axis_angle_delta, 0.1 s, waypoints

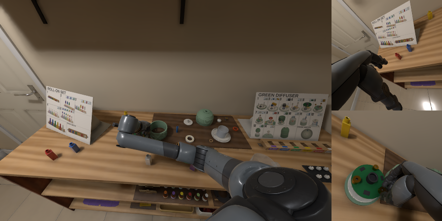R 596 -104 69, -1 0 -100, 69 -73 0, 13, tips 17 33 123, 25 62 124, 6 63 125, -13 40 65. L 427 428 292, -1 1 -100, -100 0 1, 96, tips 17 13 122, 29 -106 123, 6 -107 125, -18 -107 121. Base. Head -25 38. Camera 128 -37 612, 71 -33 -62, -43 -90 0

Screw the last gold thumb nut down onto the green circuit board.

right position: 0.0 0.1 1.4; rotation: -0.52 0.86 0.03 0.2; gripper: 2.0; thumb: 0.0 -0.4 0.1; index: 0.1 0.4 0.0; middle: 0.0 0.1 0.0; ring: 0.0 0.0 0.2
left position: 0.0 0.0 -0.1; rotation: -0.91 -0.42 0.01 0.6
base: 0.0 0.0 0.0
head: 0.1 0.0
